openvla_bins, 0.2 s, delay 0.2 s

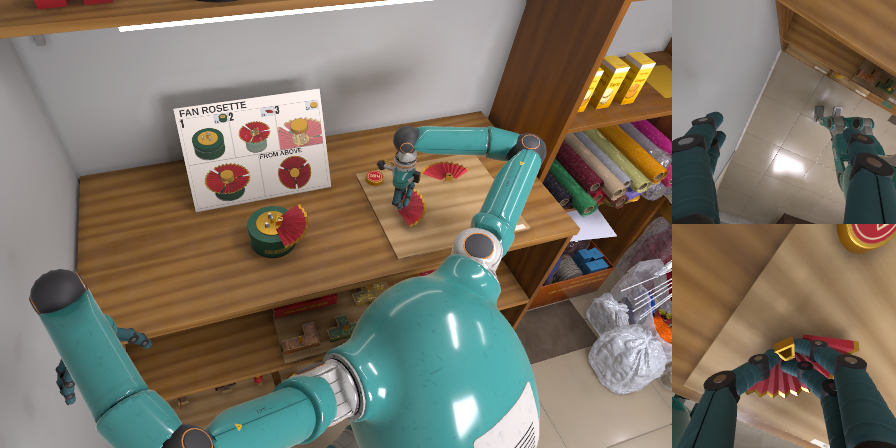R 194 -65 1461, 4 66 75, 48 -67 57, 5, tips 0 -12 145, 12 17 147, -12 3 145. L -411 257 889, -5 67 74, 74 -48 47, 126, tips 0 75 145, 12 -74 147, -12 -74 147. Base. Camera 1089, 5 -67 -74

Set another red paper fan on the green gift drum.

91 124 109 129 90 91 0 128 127 129 128 129 129 128 129 128 128 128 128 128 128 128 255 128 128 128 128 128 128 128 128 128 128 128 128
